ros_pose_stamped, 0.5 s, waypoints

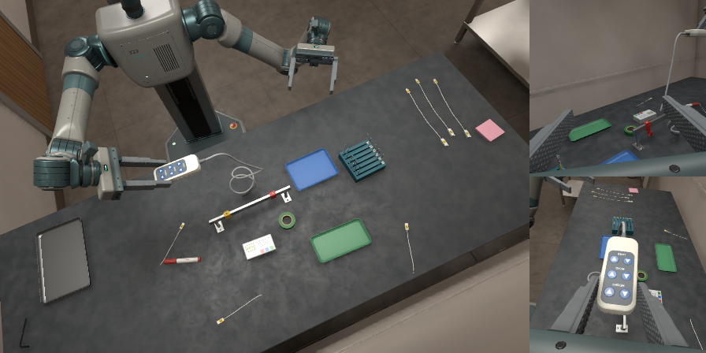R 701 -7 406, -4 77 -64, 100 5 0, 55. L 482 500 298, 90 -44 -7, -44 -90 5, 128. Base. Camera 1170 225 1194, -42 3 -90, 28 95 -10
right_pose: {position: {x: 0.7006, y: -0.0071, z: 0.4064}, orientation: {x: -0.624, y: -0.655, z: -0.291, w: 0.310}}
right_gripper: {position: 0.0549}
left_pose: {position: {x: 0.4824, y: 0.5004, z: 0.2978}, orientation: {x: 0.717, y: -0.147, z: 0.660, w: 0.171}}
left_gripper: {position: 0.1280}
base: {forward: 0.0000, left: 0.0000, turn_left: 0.000}

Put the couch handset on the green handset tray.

right_pose: {position: {x: 0.6949, y: 0.0037, z: 0.5318}, orientation: {x: -0.621, y: -0.654, z: -0.298, w: 0.311}}
right_gripper: {position: 0.0416}
left_pose: {position: {x: 0.4821, y: 0.5004, z: 0.2977}, orientation: {x: 0.716, y: -0.148, z: 0.660, w: 0.170}}
